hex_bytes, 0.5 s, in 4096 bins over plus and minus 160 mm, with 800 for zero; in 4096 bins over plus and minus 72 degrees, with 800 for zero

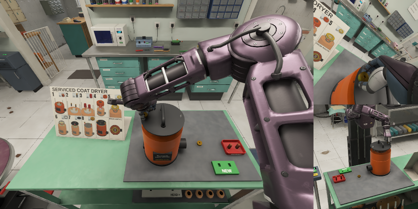R -50 372 354, 0 100 -2, 22 2 98, 19, tips 12 23 104, 20 55 105, 5 54 105, -8 34 48, -18 34 44. Base. Camera 653, 0 66 75, 100 0 0

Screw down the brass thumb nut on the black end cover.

80E7FD8017F1806D4CB2A7CE6D985C81D8C583480D8A283980580280D800800800800800800
